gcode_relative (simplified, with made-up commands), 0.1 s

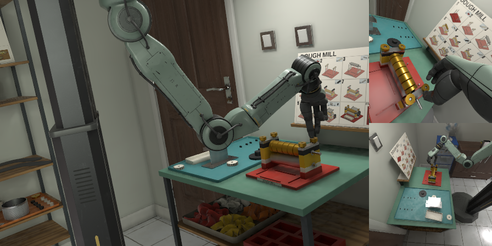R 643 96 931, -1 0 -100, 61 79 0, 32, tips 20 30 148, 31 82 150, 8 82 149, -13 48 80. Base. Camera -1 -1158 1300, 16 97 -20, 97 -19 -16

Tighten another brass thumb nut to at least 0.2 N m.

G91 G1 X0.1 Y-0.1 Z-2.6 A0.0 B0.0 C0.0 S32.5
